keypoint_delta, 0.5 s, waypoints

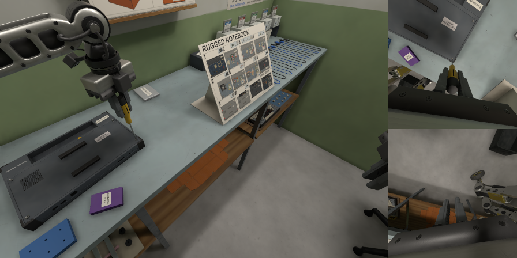R 393 331 161, 0 100 1, -29 1 -96, 13. L -196 289 349, 0 100 0, 43 0 91, 21. Base. Camera 1308, 0 72 69, 100 0 0

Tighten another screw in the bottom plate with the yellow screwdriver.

R500500500 L500496500494500479506500521 B500500500
